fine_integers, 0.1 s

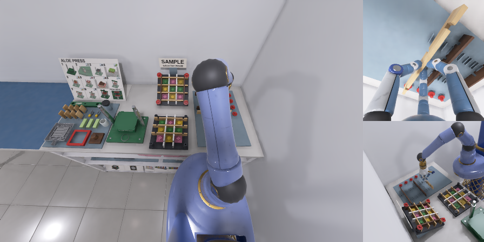R 519 -57 95, 1 -1 -100, 100 4 1, 11, tips 0 -12 147, 13 7 147, -13 7 147. Base. Head 1 57. Camera 10 152 735, 54 1 -84, 2 -100 0
51941,-5655,9457,21685,22555,14,1107,0,-1177,14656,1256,702,14726,-1267,693,14724,0,0,0,244,9943

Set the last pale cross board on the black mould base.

49085,-1633,10691,21765,22509,-27,0,0,-101,14071,676,-406,14207,-678,-413,14204,11,-15,0,237,9940
